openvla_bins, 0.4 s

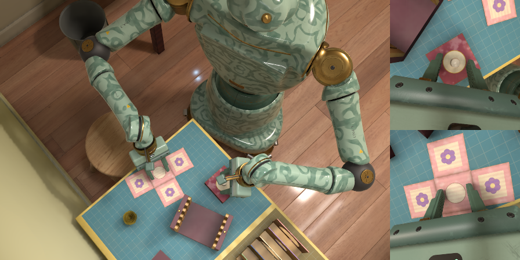R -116 133 1316, 23 66 72, -87 46 -15, 44. L 92 165 1280, -41 27 87, 1 -95 30, 48. Base. Camera 1310, 0 -30 -95

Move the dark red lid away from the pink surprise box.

128 128 128 128 128 128 102 128 128 129 128 128 130 30 128 128 128
